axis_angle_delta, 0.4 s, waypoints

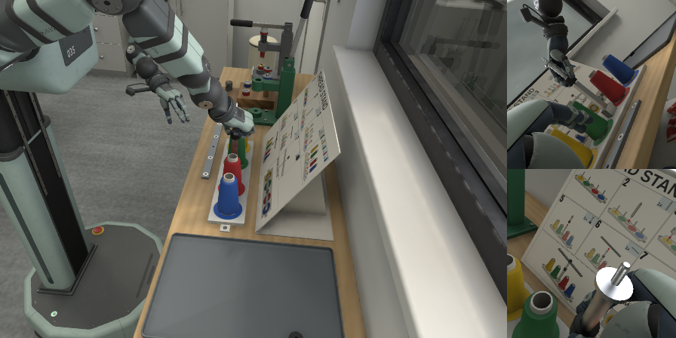R 496 0 919, -21 41 -89, 97 23 -12, 18, tips 12 25 103, 20 54 105, 5 58 105, -8 34 50. L 301 165 837, 36 -34 -87, -65 58 -49, 81, tips 13 11 103, 20 -89 104, 5 -89 105, -8 -34 56. Base. Camera 558 -787 1430, -1 78 -62, 100 6 7

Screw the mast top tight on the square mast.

right position: -0.2 0.0 -0.2; rotation: 0.00 0.02 -1.00 41.9; gripper: 0.4; thumb: 0.3 1.3 -0.4; index: -0.1 -0.5 -0.2; middle: 0.0 -1.1 -0.4; ring: 0.0 0.1 -0.3
left position: -0.1 0.0 0.0; rotation: 0.71 -0.16 0.69 0.1; thumb: 0.0 0.0 0.0; index: 0.0 0.0 0.0; middle: 0.0 0.0 0.0; ring: 0.0 0.0 0.0
base: 0.0 0.0 0.0
